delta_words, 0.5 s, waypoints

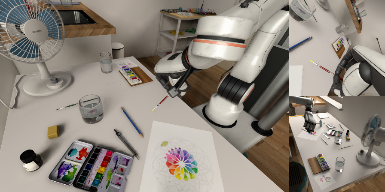R 129 316 422, 33 91 25, -61 0 79, 0, tips 24 56 155, 27 77 156, 9 64 89, -15 61 80, -31 58 73. Base. Camera 436, 4 63 77, 100 -7 0

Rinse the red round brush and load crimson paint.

R right 36 down 45 near 86 tipnear 7 ccw 1 tipleft 9t501505497i501495497m500500500r501500500l501501500 B500500500
